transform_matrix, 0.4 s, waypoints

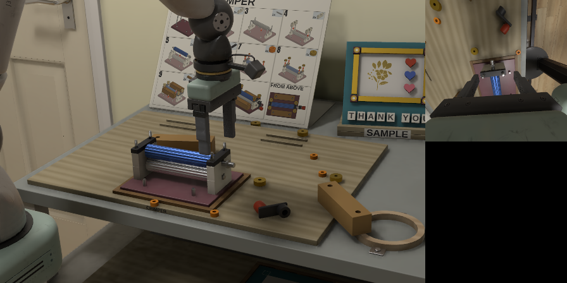R 387 -254 124, 1 0 -100, -100 5 -1, 78. Camera -659 -831 611, 81 45 -38, 47 -88 -5
matrix: -0.046 -0.999 0.005 0.387 -0.999 0.046 -0.001 -0.254 0.001 -0.005 -1.000 0.124; gripper: 0.078

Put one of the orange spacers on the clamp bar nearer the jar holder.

matrix: -0.432 -0.902 -0.001 0.322 -0.902 0.432 0.001 -0.279 -0.001 0.001 -1.000 0.122; gripper: 0.025
